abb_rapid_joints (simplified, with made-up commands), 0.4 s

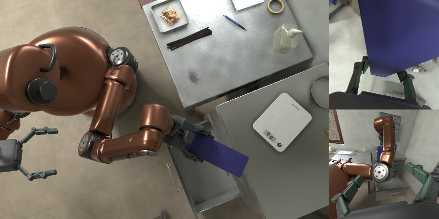R joints 75 71 13 127 -64 63 -14, 474 -79 1038, 27 94 -21, 92 -18 36, 138. L joints 133 -10 59 103 -90 -98 -25, 653 398 1009, 53 48 -70, -67 74 0, 77. Torso joints 37. Camera 588 274 1901, -13 5 -99, 37 93 0
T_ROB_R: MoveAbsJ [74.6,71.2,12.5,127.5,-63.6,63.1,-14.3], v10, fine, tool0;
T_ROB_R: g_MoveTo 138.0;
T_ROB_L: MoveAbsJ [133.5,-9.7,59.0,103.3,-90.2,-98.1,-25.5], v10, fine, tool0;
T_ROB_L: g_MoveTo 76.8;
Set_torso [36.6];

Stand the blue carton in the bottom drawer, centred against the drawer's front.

T_ROB_R: MoveAbsJ [74.7,71.3,12.7,127.5,-63.5,63.1,-14.2], v10, fine, tool0;
T_ROB_L: MoveAbsJ [125.9,-14.4,63.2,111.8,-77.5,-95.9,-34.8], v300, fine, tool0;
T_ROB_L: g_MoveTo 70.7;
